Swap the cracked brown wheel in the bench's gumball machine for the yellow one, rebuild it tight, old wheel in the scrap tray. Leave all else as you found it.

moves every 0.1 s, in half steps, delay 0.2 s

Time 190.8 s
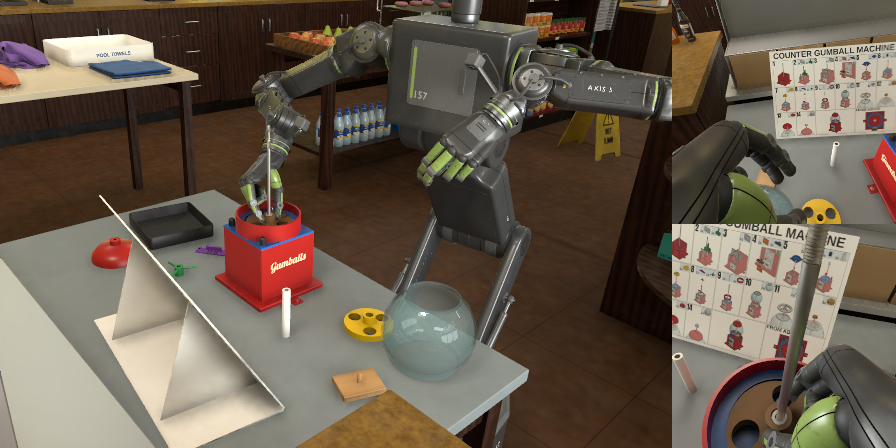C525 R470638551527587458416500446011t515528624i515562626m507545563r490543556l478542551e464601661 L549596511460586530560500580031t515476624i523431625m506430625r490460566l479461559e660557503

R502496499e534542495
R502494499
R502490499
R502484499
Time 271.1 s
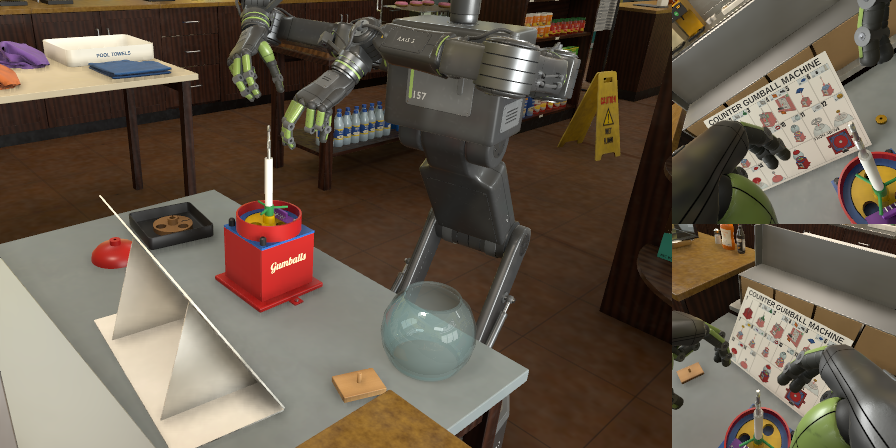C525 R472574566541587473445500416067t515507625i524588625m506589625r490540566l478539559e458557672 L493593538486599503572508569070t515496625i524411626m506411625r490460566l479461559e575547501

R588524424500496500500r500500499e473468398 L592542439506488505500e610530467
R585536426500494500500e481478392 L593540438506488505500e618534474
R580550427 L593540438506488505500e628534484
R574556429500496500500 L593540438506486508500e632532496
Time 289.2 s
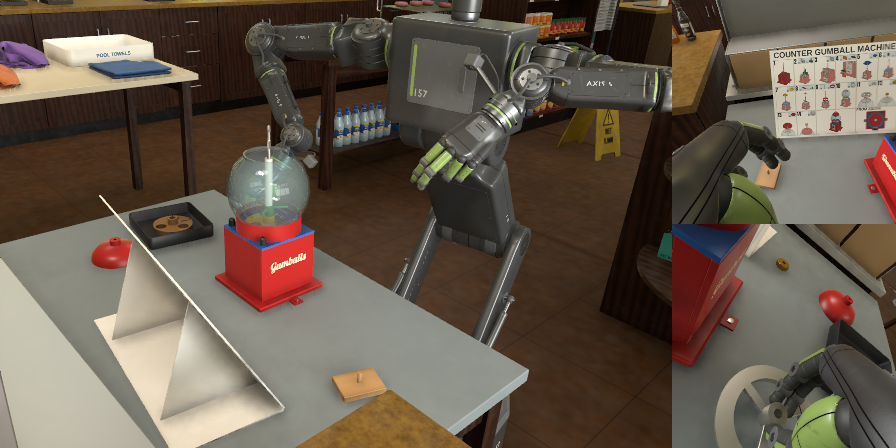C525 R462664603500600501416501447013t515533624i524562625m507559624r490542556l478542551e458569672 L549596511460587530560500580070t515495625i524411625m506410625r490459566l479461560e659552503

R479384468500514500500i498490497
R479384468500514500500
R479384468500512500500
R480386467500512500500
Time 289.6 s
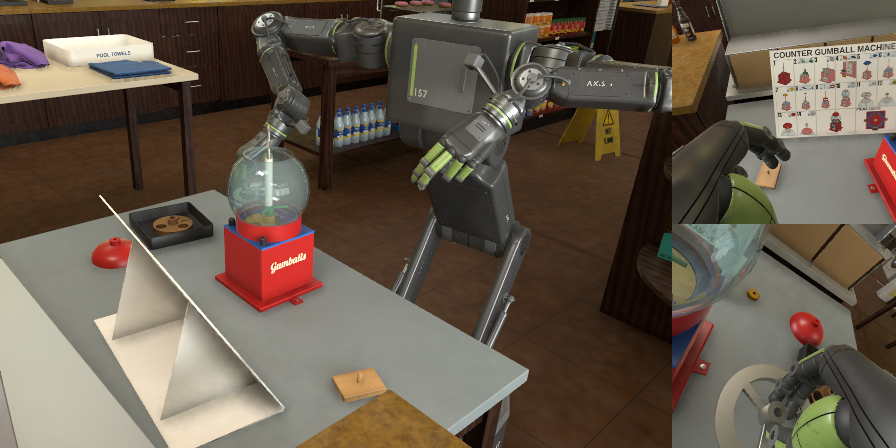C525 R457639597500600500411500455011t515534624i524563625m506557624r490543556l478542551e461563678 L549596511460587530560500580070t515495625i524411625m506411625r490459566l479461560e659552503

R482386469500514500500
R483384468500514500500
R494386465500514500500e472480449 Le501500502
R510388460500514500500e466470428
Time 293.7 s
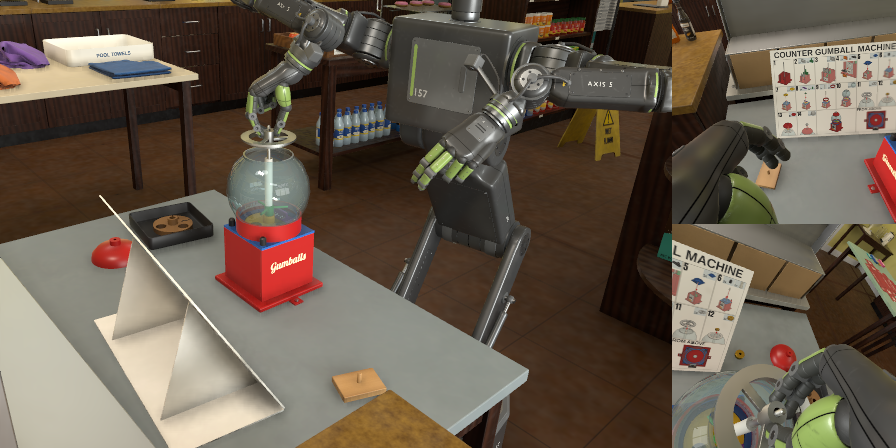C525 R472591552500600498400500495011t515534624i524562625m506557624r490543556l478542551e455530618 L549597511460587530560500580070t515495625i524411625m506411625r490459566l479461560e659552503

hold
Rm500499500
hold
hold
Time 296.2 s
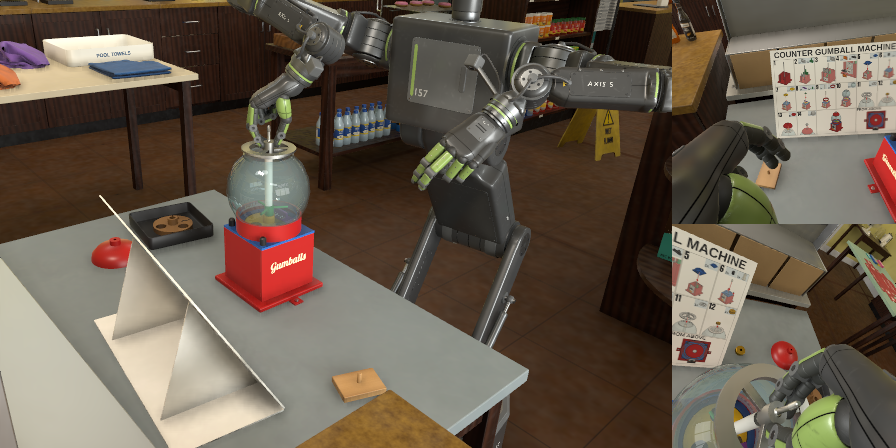C525 R472597552499600500400499495011t515534624i524563625m506557624r490543556l478542551e455532616 L549597511460587530560500580070t515495625i524411625m506411625r490459566l479461560e659552503

R501506504
R501514504
R500512503
hold
hold
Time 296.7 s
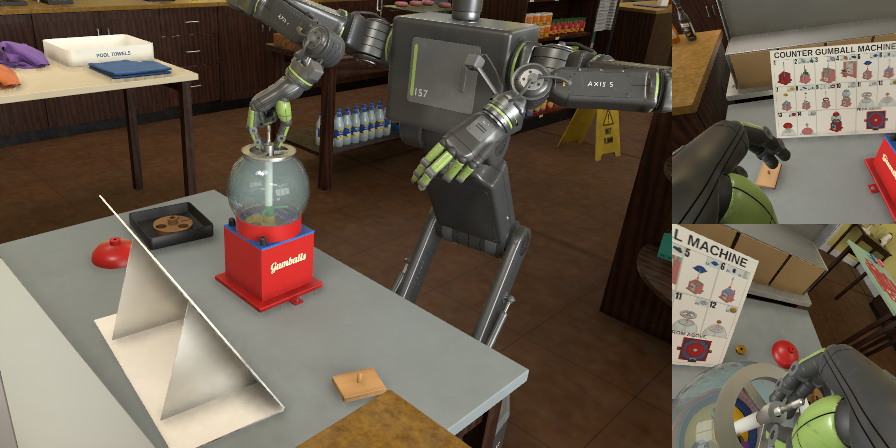C525 R472598552499600500400499495011t516534624i524563625m506557624r490543556l478542551e455533615 L549597511460587530560500580070t515495625i524411625m506411625r490459566l479461560e659552503

Rt502510497i498490497
Rt501504499i499497499m500499500
Rt500499500i500501500m500501500
R500498503t500497500i500503500m500504500
R500498503t500495500i500505500m500506500
Rt500488500i500511500m500515501r500498504l501498503
Rt500490500i500508500m500512501r500499503l500499503
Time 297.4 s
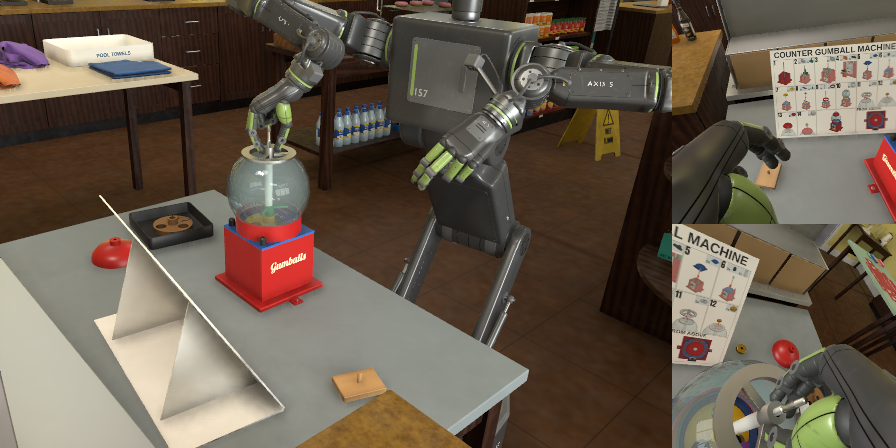C525 R472599553499600500400499495016t516531624i524565625m506559624r490543556l478542551e455533615 L549597511460587530560500580070t515495625i524411625m506410625r490459566l479461560e659552503

Rt499494500i500503500r500498507l500499504
Rr500500504l500499502
R501488502t500498500i500501500m500502500r500500504l501498504
R501462502t500498500r500500502
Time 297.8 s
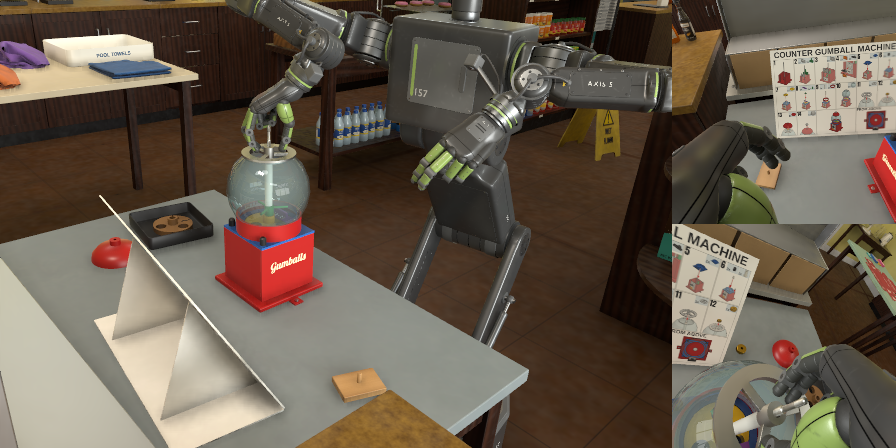C525 R472599553499600500400499495036t515521624i524573625m506572625r490541561l478541555e455533615 L549597511460587530560500580070t515495625i524411625m506411625r490459566l479461560e659552503

R498436501r500500502l501499503
R490420500500498500500r500500502
R472418496500494500500r500500502l500500502e508468531
R439430488498490501500r500499501
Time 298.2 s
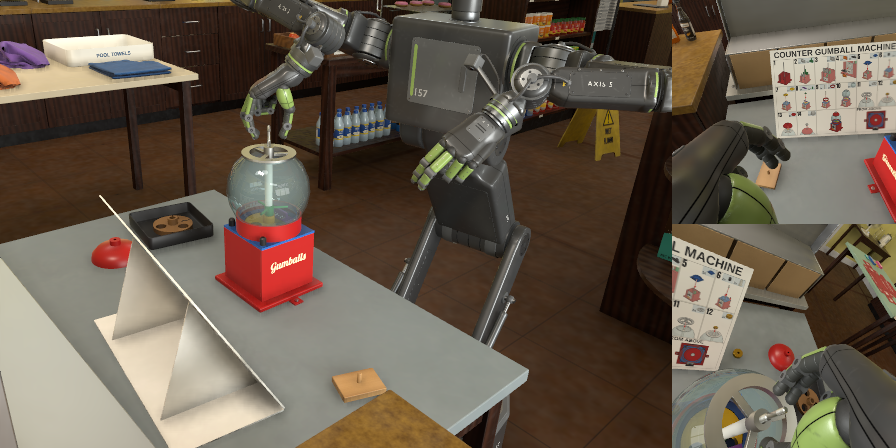C525 R472592552499600500400499495039t515520624i524574625m506574625r490541564l479539558e455530617 L549597511460587530560500580070t515495625i524411625m506411625r490459566l479461560e659552503

R416458485498486501500
R416518485500484500500
R426572488500484500500
R434598489500484500500
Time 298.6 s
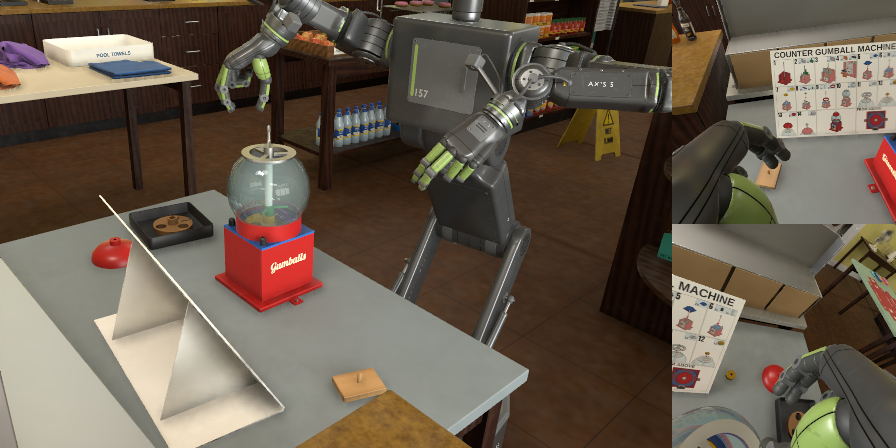C525 R461578550499600500401499488040t515520624i524574625m506574625r490540566l479539560e455527625 L550597511460586530560500580070t515495625i524411625m506411625r490459566l479461560e659552503

R443604490498484501500e483550510
R446604491498484501500e486546508
R444604492498486501500e488546501
R444604492498486501500e490546497
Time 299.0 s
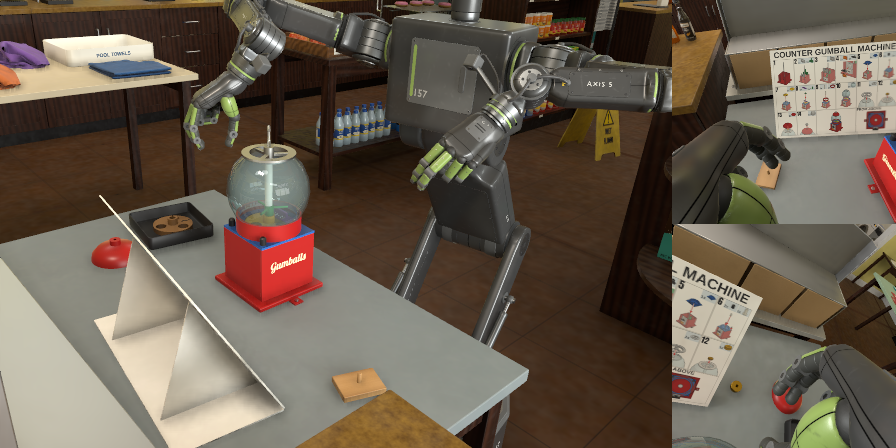C525 R444599546499600501403500475040t515520624i524574625m506574625r490540566l479539560e451538628 L549597511460587530560500580070t515495625i524411625m506411625r490459566l479461560e659552503

R444604492499484498500
R444604492499484498500
R444604492498486501500
R444604489498486501500e500546473
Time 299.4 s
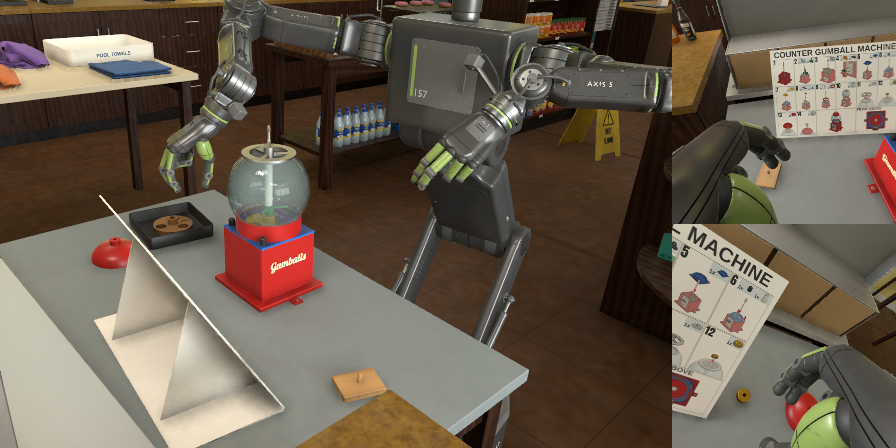C525 R431621544500600501407501464040t515520624i524574625m506574625r490540566l479539560e449548627 L549597511460587530560500580070t515495625i524411625m506411625r490459566l479461560e659552503

R444602489498484501500
R444602489498484501500
R447598490498486501500
R454586492498488501500
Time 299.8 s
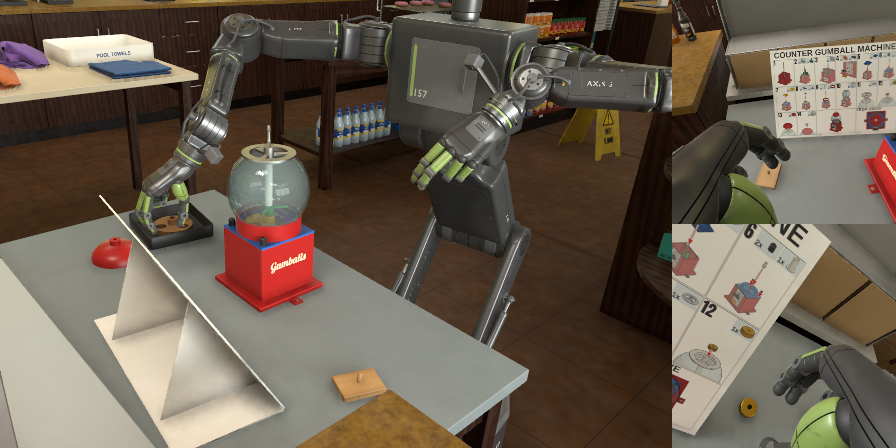C525 R418644541500600501411500454040t515520624i524574625m506574625r490540566l479539560e449558622 L549596511460587530560500580070t515495625i524411625m506411625r490459566l479461560e659552503

R464568492498490501500e514546459
R475548494498492501500
R486528495
hold
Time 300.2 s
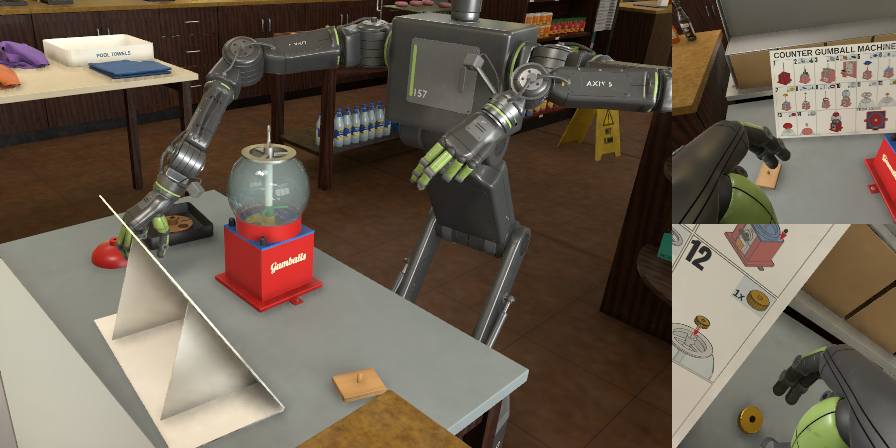C525 R409660539500600501415501447040t515520624i524574625m506574625r490540566l479539560e451570614 L549596511460587530560500580070t515495625i524411625m506411625r490459566l479461560e659552503

R502502499
hold
hold
hold
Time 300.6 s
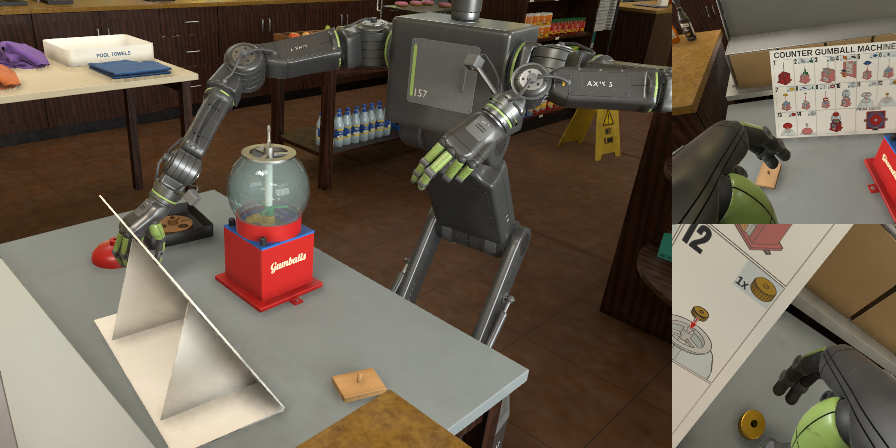C525 R407664538500600500416500446040t515520624i524574625m506574625r490540566l479539560e452573612 L549597511460587530560500580070t515495625i524411625m506410625r490459566l479461560e660552503

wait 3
R501518502
R501538502
R501544502500498500500
R502538499
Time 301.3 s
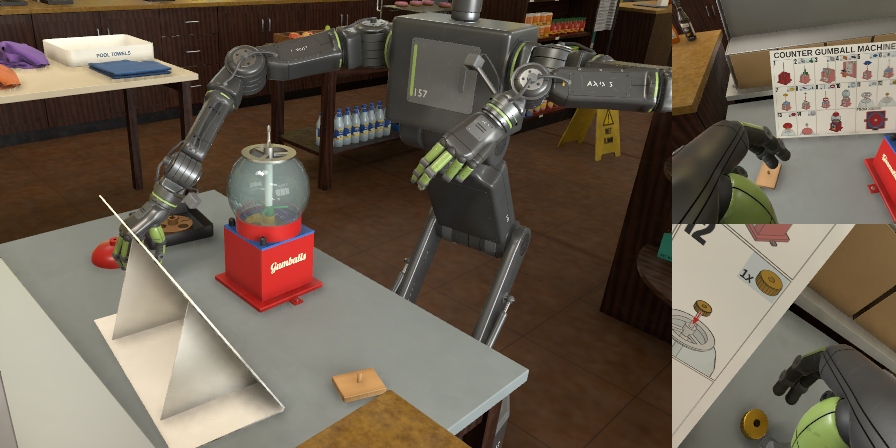C525 R407666538500600500416500446040t515520624i524574625m506574625r490540566l479539560e453575611 L549596511460587530560500580070t515495625i524411625m506411625r490459566l479461560e660552503

R500534500
R501530502
R501518502
hold
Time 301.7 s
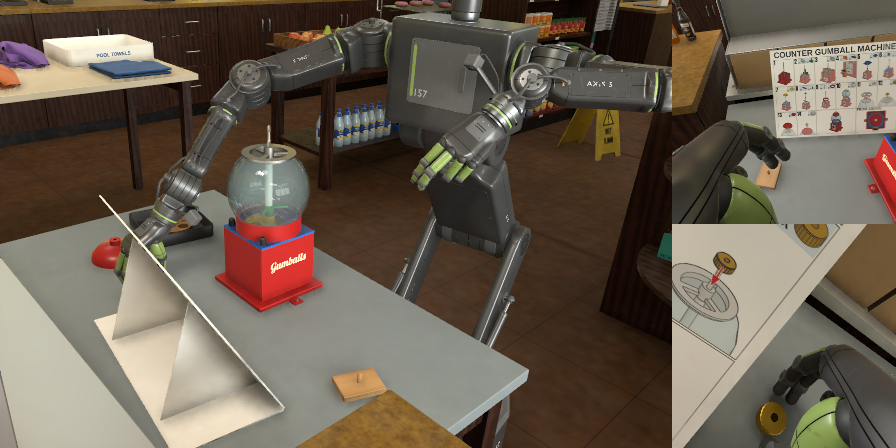C525 R407676538500600501416501445040t515520624i524574625m506574625r490540566l479539560e456582607 L549597511460587530560500580070t515495625i524411625m506411625r490459566l479461560e659552503

hold
hold
Rt500505500i500495500m500494500
Rt500512500i500489500m500488500
Ri500488500m500488500
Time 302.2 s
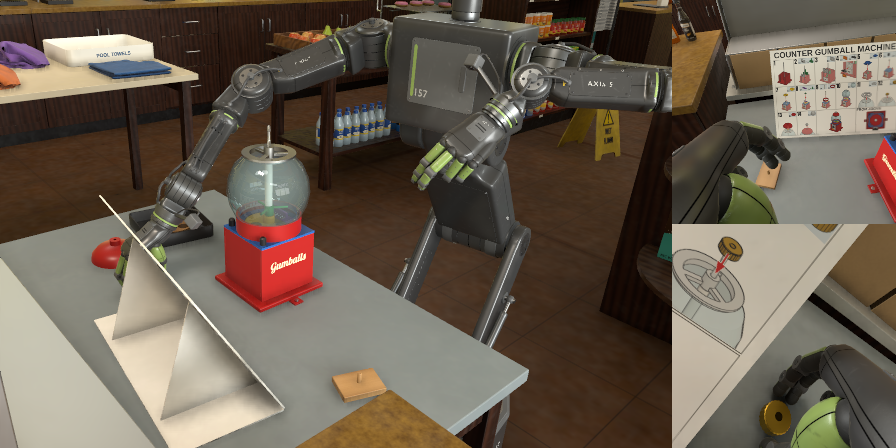C525 R407678538500600500416500445039t515519624i524574625m506574625r490540566l479539560e457584606 L549596511460587530560500580070t515495625i524411625m506411625r490459566l479461560e659552503

R502502503500500500500t500510500i500492500m500495500
Rt501501500i499499500
Rt502512496i499495498m500494497r500500499l500500499
Rt503523492i498489496m499488495r500500497l501500497
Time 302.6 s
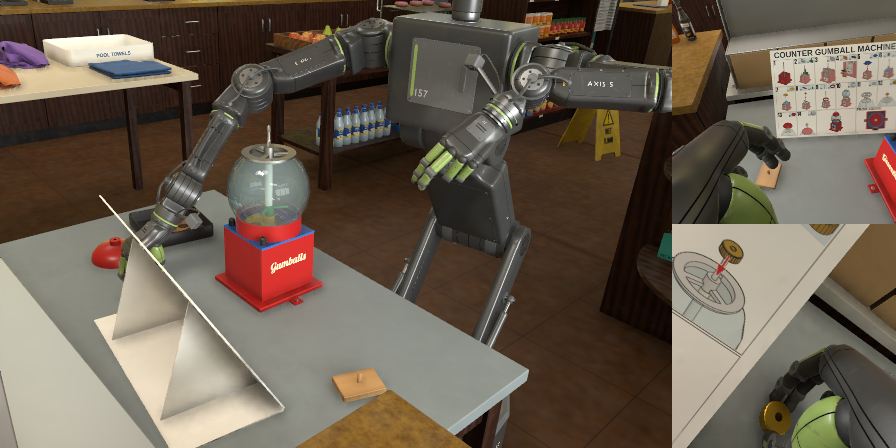C525 R407677538500600500416500445024t514526625i525565626m506565626r490540566l479539560e457584606 L549597511460587530560500580070t515495625i524411625m506411625r490459566l479461560e659552503

Rt504531488i498485495m499485493
Rr500500497l501501497
Rt503530489i497485495m500485494r500500497l501501497
hold
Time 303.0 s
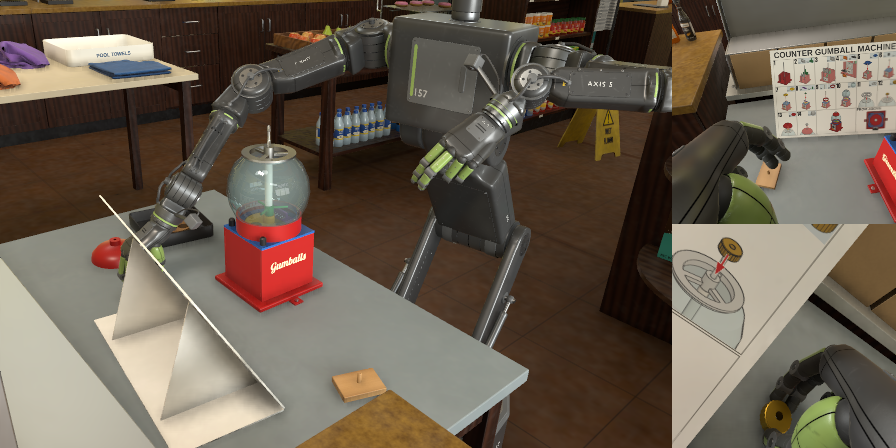C525 R407678538500600500416500445021t515528624i524564625m506563625r490540563l479539557e457584606 L549597511460587530560500580070t515495625i524411625m506411625r490459566l479461560e659552503

Rr500500497l500500498
Rr500500497l500500498
R502500503
R502488503m499485493r500501498l500501498
R504472505
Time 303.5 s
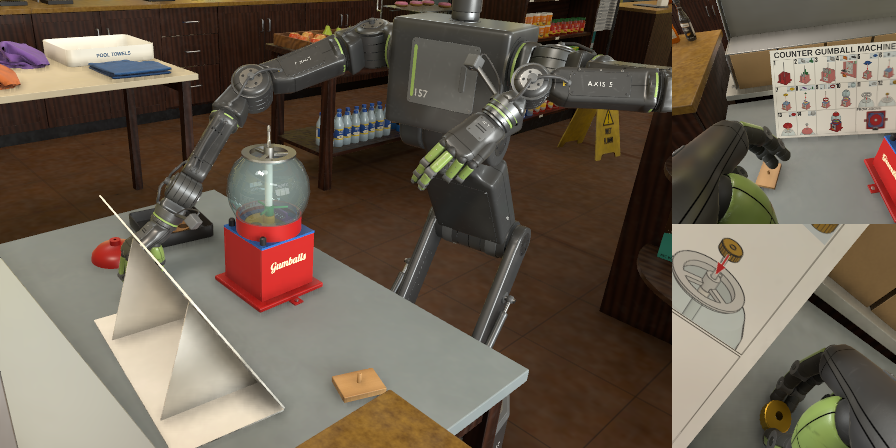C525 R407678538500600500416500445021t515528624i524564625m507563625r490540559l479540554e457584606 L549597511460587530560500580070t515495625i524411625m506411625r490459566l479461560e659552503

R503446508500494500500e478454524
R507424510500484500500r499501499l500501499e473436538
R512404519499466498500e469436568
R518390527499448498500e472436589
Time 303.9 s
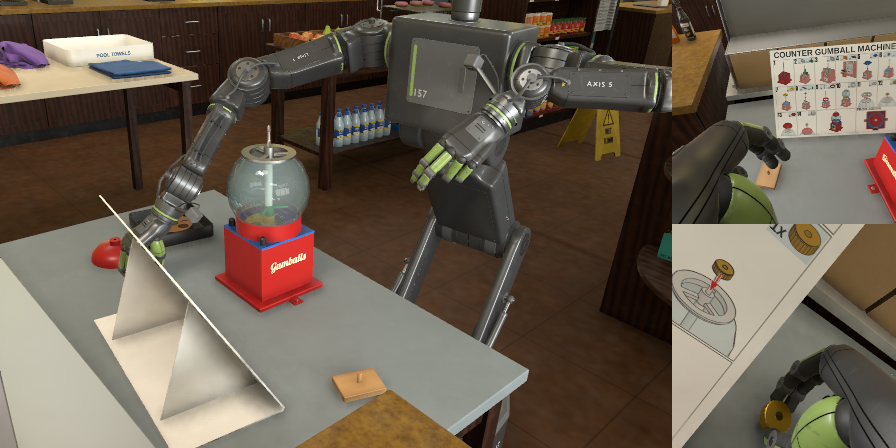C525 R407674538500600500417500445021t515528624i523564625m506563625r490541558l479541552e454579609 L549597511460587530560500580070t515495625i524411625m506411625r490459566l479461560e660552503

R519386528500442500500t502529488r500501499
R519388526500444500500
R519390526500444500500
R518386524499442498500
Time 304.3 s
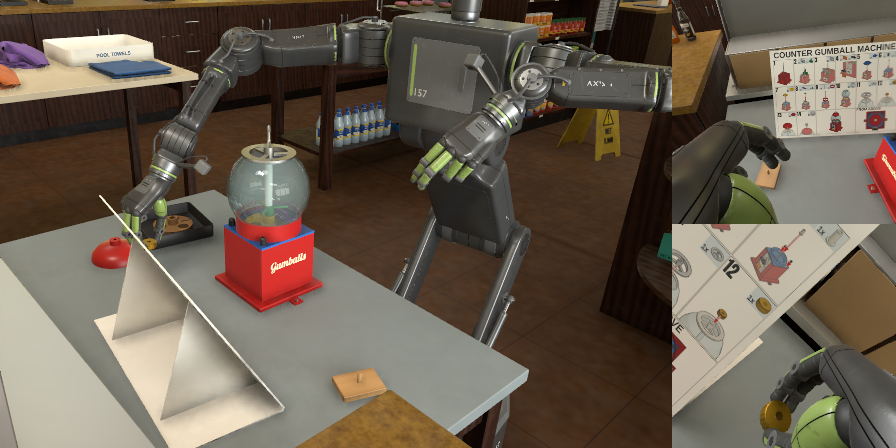C525 R409650543500600500441500420021t515528624i523564625m506563625r490542557l478541551e448565626 L549596511460587530560500580070t515495625i524411625m506411625r490459566l479461560e660552503

R521384524500440497500
R528382524502436499500
R540386520500432500500
R552388516499430498500e501472502
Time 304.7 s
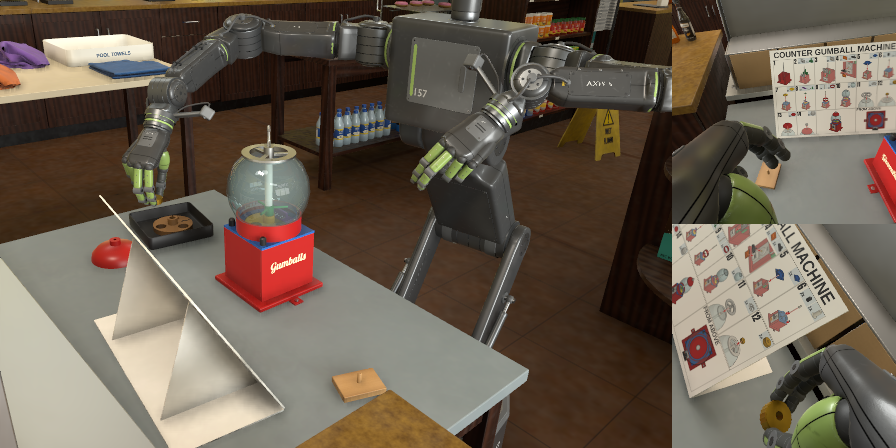C525 R414626549500600500480500402021t515529624i523565625m506563625r490542556l478541551e448559640 L549597511460587530560500580070t515495625i524411625m506411625r490459566l479461560e659552503

R567398510500430497500
R584406502500430497500
R598420494500430497500
R606432491500432500500
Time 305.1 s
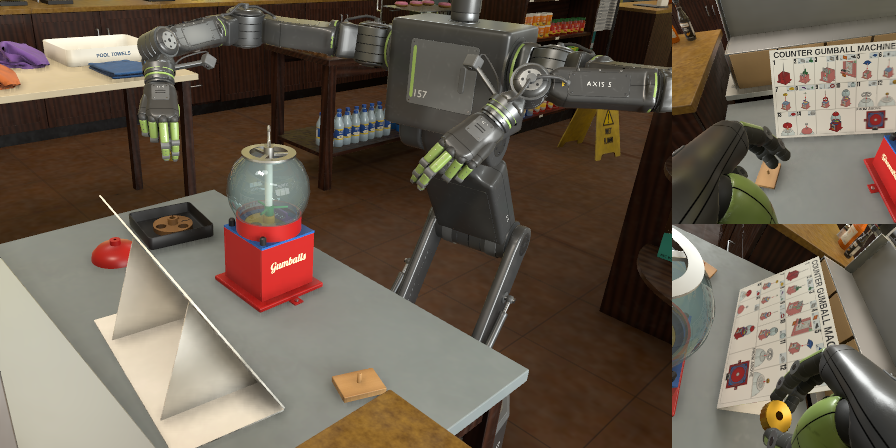C525 R422605552499600500525500403021t515529624i523565625m506563625r490542556l478541551e448554642 L549597511460587530560500580070t515495625i524411625m506410625r490459566l479461560e659552503

R612442486502434499500t501529489r500501499e501476462
R614448485500438497500
R615450484500438497500
R612452486502440499500
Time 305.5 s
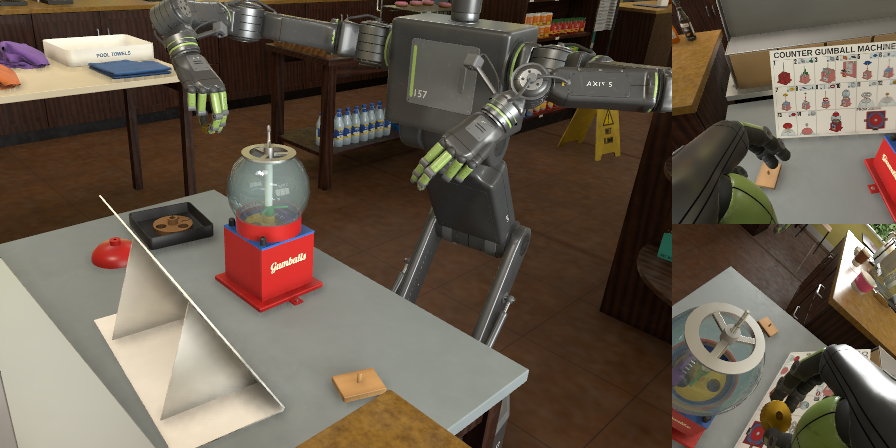C525 R446588551499600500573500432021t515529624i523565625m506563625r490542556l478541551e448550637 L549596511460587530560500580070t515495625i524411625m506411625r490459566l479461560e659552503

R587474490500452500500e506482455
R555504494499470498500e504496475
R527514500500486497500
R510508503
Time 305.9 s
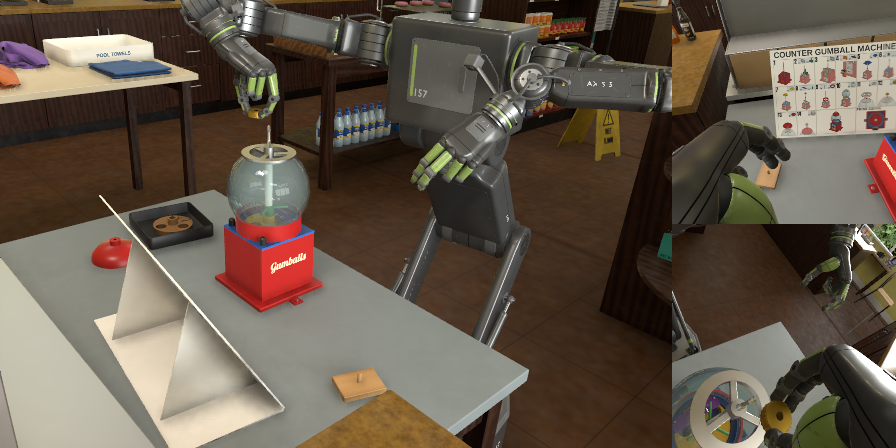C525 R467579549499600500594501465021t514529624i523564625m506564625r490543556l478541551e449546626 L549597511460587530560500580070t515495625i524411625m506411625r490459566l479461560e659552503

hold
hold
R502502516497500500500 L501498502
R506506528494500499500
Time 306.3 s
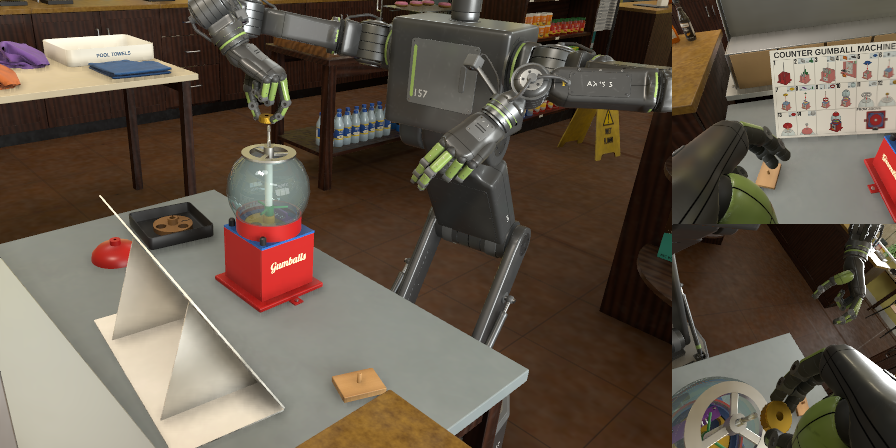C525 R472582548500600500597500475021t514528624i523564625m506564625r490543556l478541551e449546625 L549597511460587530560500580070t515495625i524411625m506411625r490459566l479461560e659552503

R505506524
R501504512
R500504503
R502504499
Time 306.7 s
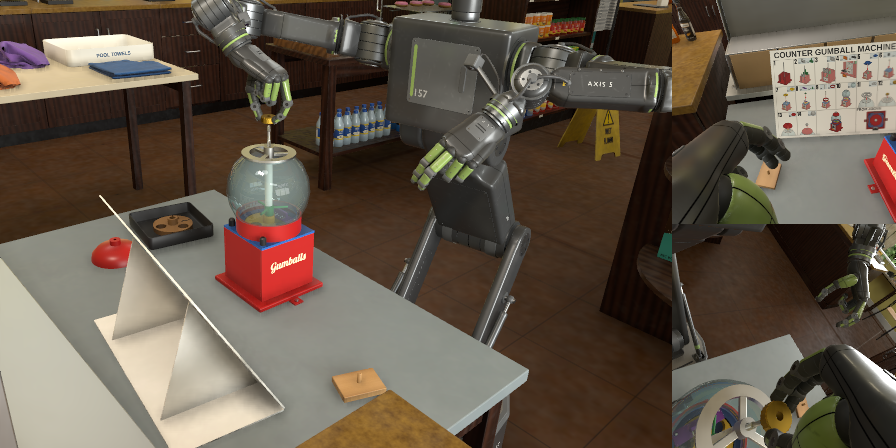C525 R472583552501600498597499475021t514528624i523564625m506564625r490543556l478541551e449548629 L549596511460587530560500580070t515495625i524411625m506411625r490459566l479461560e659552503

R503502500
R502502503
R501504504
R500506503
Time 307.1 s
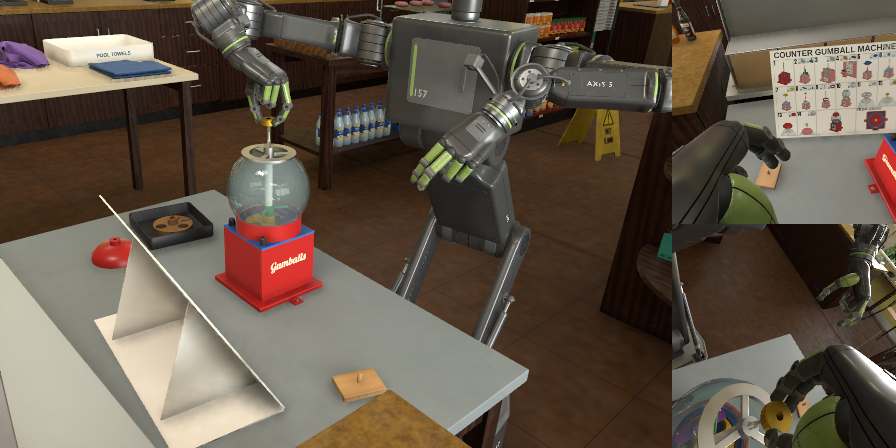C525 R472584552501600498597499475021t514528624i523564625m506564625r490543556l478541551e449548629 L549597511460587530560500580070t515495625i524411625m506410625r490459566l479461560e659552503

R501508502
R501508502
R501506502
hold
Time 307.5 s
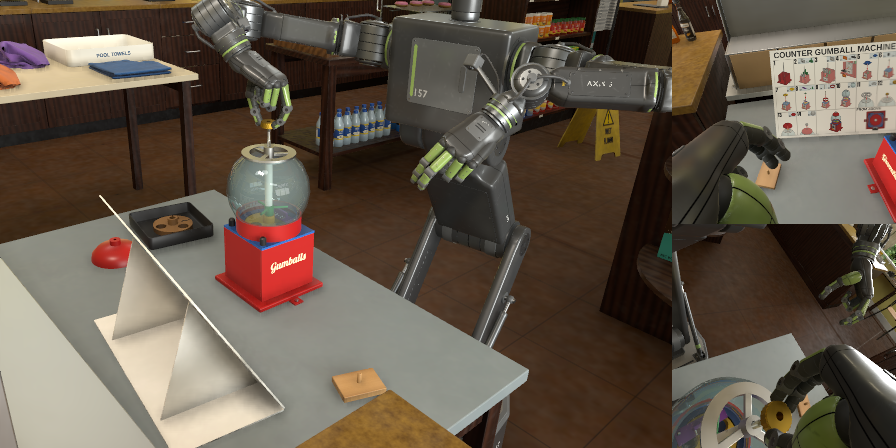C525 R472586552501600498597499475021t514528624i523564625m506564625r490543556l478541551e448549630 L549597511460587530560500580070t515495625i524411625m506411625r490459566l479461560e659552503

hold
hold
R501512502
R501528502
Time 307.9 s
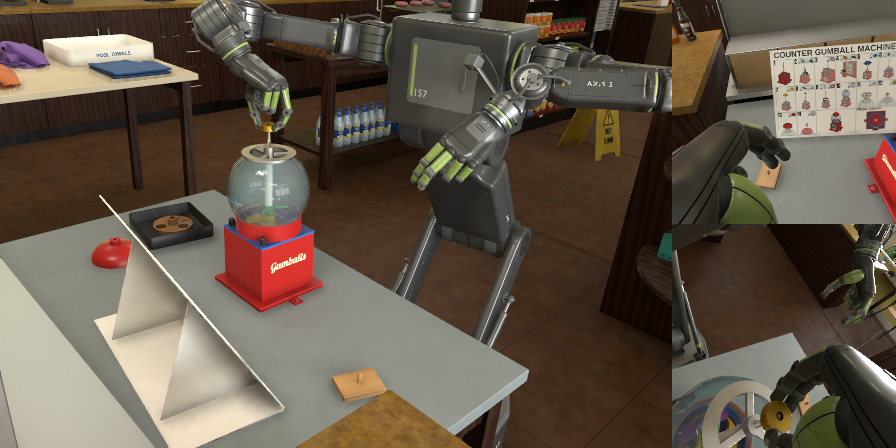C525 R472587552501600498597499475021t514528624i523564625m506564625r490543556l478541551e448550630 L549597511460587530560500580070t515495625i524411625m506411625r490459566l479461560e659552503

R502528503t504529489i498485495m499484492
R501518502
R501516502
R502516503
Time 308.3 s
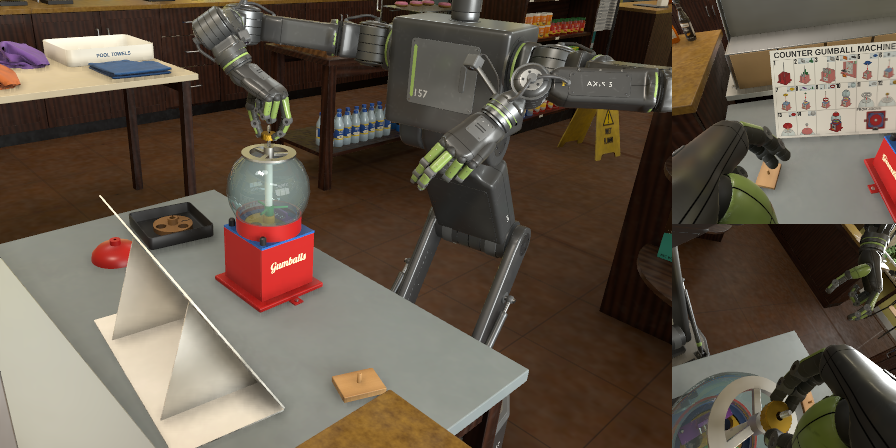C525 R472592552501600498597499475021t514528624i524564625m506563625r490543556l478541551e448552630 L549597511460587530560500580070t515495625i524411625m506411625r490459566l479461560e659552503

R502510503
hold
hold
R501500504500508500500
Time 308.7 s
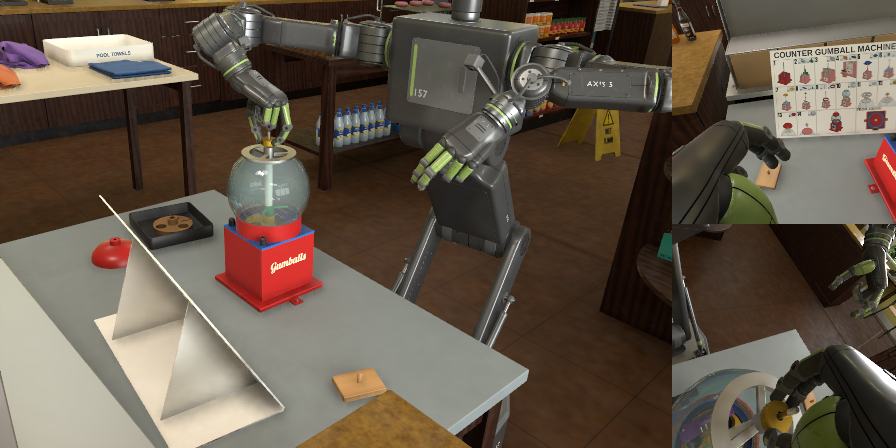C525 R472595552501600498597499475020t515528624i524564625m505563625r490543556l478541551e448553630 L549597511460587530560500580070t515495625i524411625m506411625r490459566l479461560e659552503

R501500504500516500500e500492517
R501500504500530500500
R501500504500546500500
R501500504500570500500
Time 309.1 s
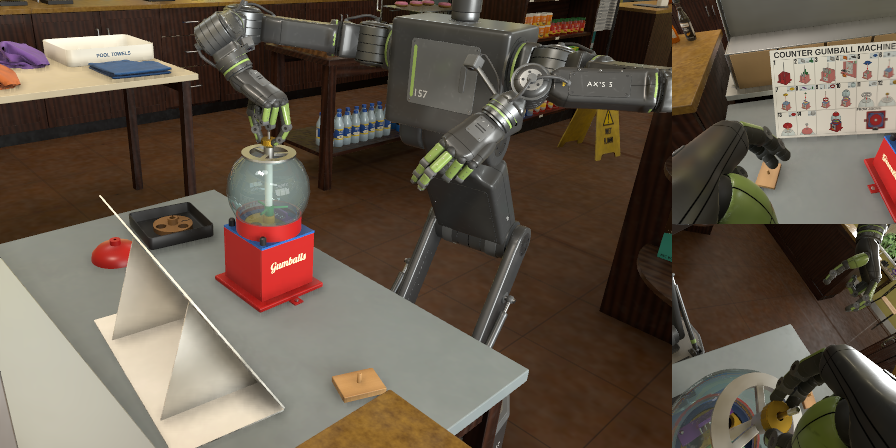C525 R472595552500600497594499466020t514528624i524564625m505563625r490543556l478541551e448552632 L549597511460587530560500580070t515495625i524411625m506411625r490459566l479461560e659552503

R502500503499592498500e507492570
R502500503499594498500
R504500505500588497500e510480547
R505500504500582497500
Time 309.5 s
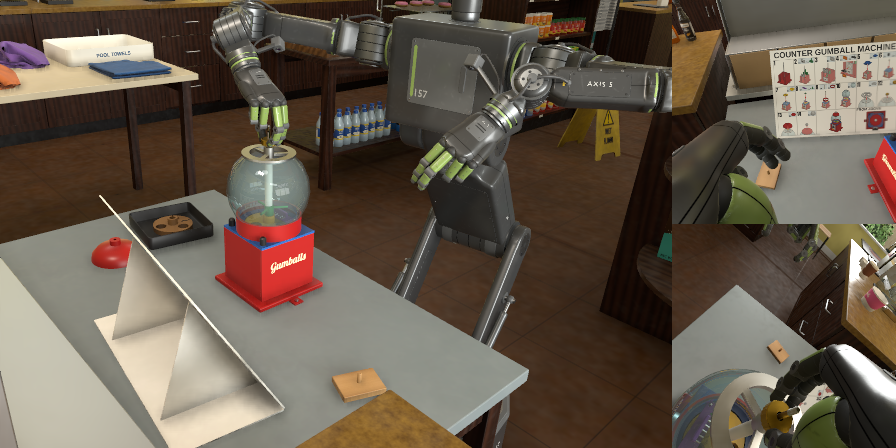C525 R472595552499600498561499421020t514529624i524564625m505563625r490543556l478541551e449551644 L549596511460587530560500580070t515495625i524411625m506411625r490459566l479461560e659552503

R505500504502580499500
R506500505502580499500
R506502505502580499500e500478480
R506502505502582499500e500468460
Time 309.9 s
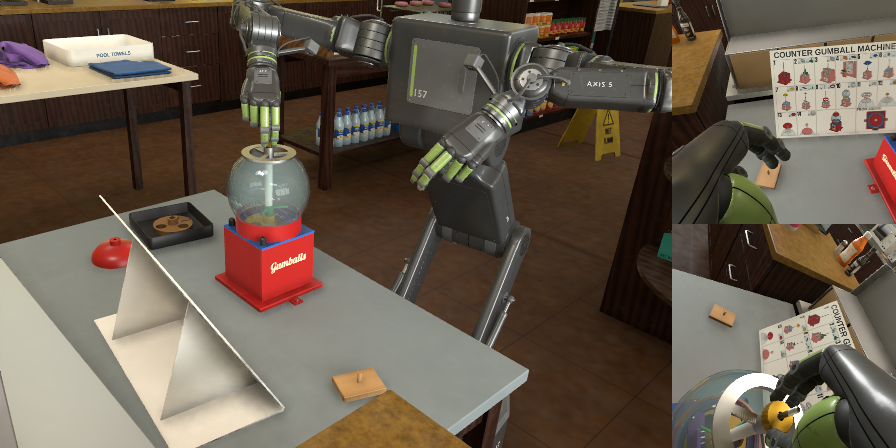C525 R472595552498600499511499401020t513529624i524564625m505564625r490543556l478541551e450548651 L549597511460587530560500580070t515495625i524411625m506411625r490459566l479461560e659552503

R506502505503586500500
R504502505503596500500
R504502505503606500500e507458392
R504502505503610500500
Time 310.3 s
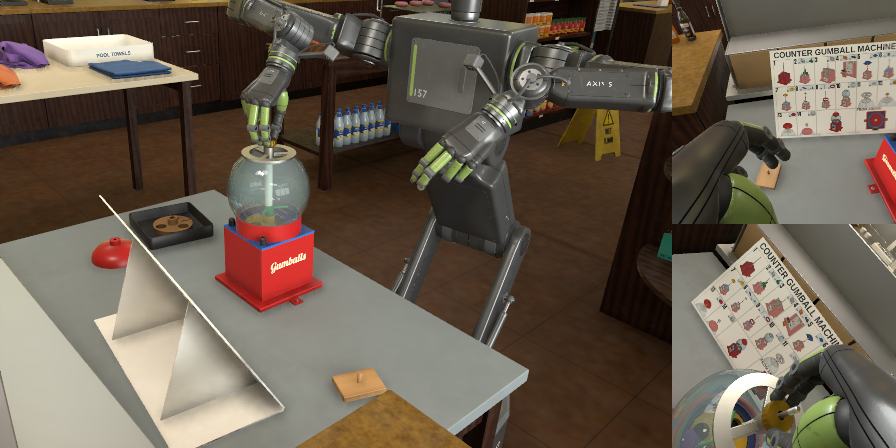C525 R472595551498600499444498417020t513530624i524565625m505565625r490543556l478541551e450542644 L549597511460587530560500580070t515495625i524411625m506410625r490459566l479461560e659552503

R501502504506612501500t504527490i498484495e525468379
R501502504506614501500e538458387
R501502504503614500500e551444402
R499502506503614500500e555446416
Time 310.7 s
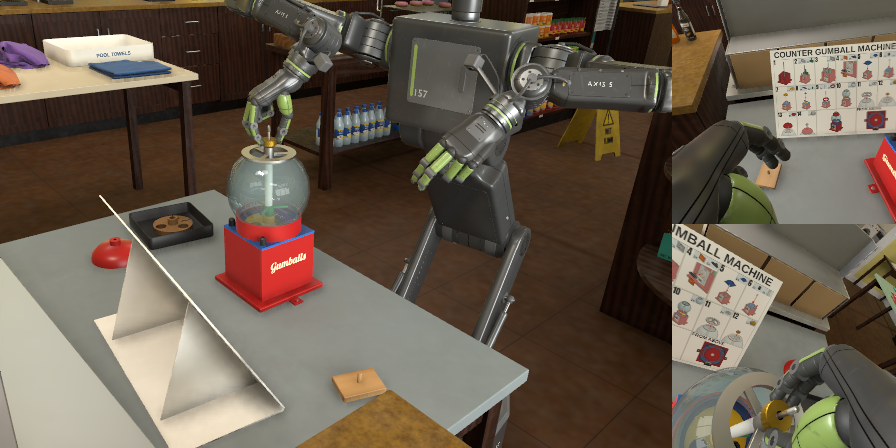C525 R472595551499600501401499485020t514529624i525564625m506564625r490543556l478541551e453534620 L549597511460587530560500580070t515495625i524411625m506411625r490459566l479461560e659552503

R499502506503614500500e552458429
R499502506503614500500e541478442
R498500504500610500500e534488455
R498500504500574500500e522492473
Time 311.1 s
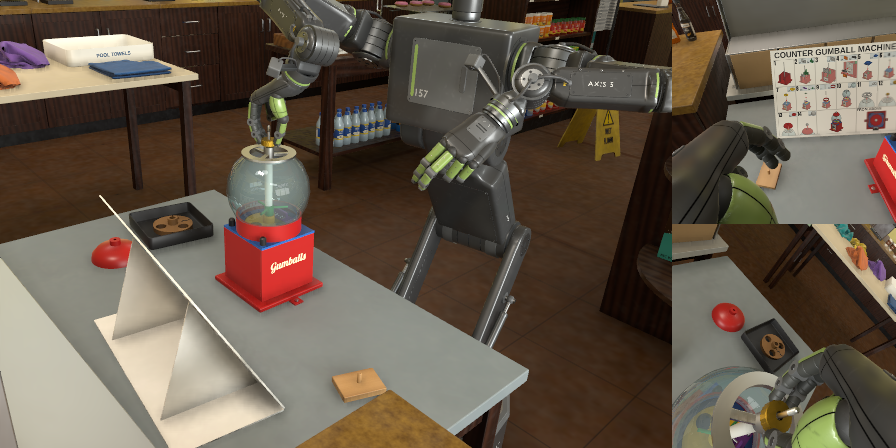C525 R473595551500600502416499555020t514528624i525564625m506563624r490543556l478541551e464523603 L549596511460587530560500580070t515495625i524411625m506411625r490459566l479461560e659552503

R498500504500532500500
hold
Rt505529489m500485494
Rt504526491i497488496m500487495
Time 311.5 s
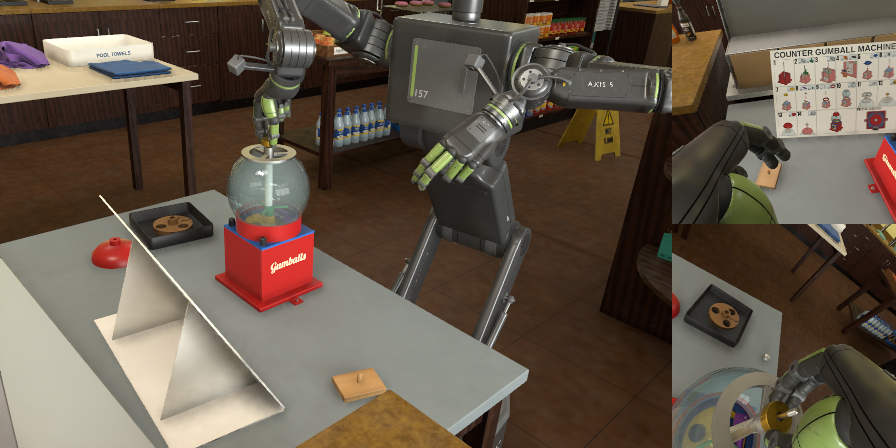C525 R473595551501600502457499590020t513528624i525563625m506563624r490543556l478541551e469521597 L549597511460587530560500580070t515495625i524411625m506411625r490459566l479461560e659552503

R499500506502496499500t502511497i499495498m500495498
R499500506502492499500t500499500i500501500m499500500
R501500504500482500500t500497500i500503500m499503500
R501500504498468501500t499496500i500505500m500505500
